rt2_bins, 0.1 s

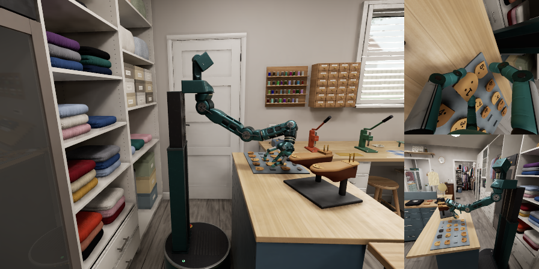R 487 -226 998, -59 13 -80, -35 85 40, 68, tips 0 -21 155, 41 23 152, -52 30 153. Base. Camera 140 -1435 1433, -6 98 -21, 100 5 -2

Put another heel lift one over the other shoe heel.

0 121 112 135 120 121 123 163 128 128 128 128 128 128 128 128 128 128 128 128
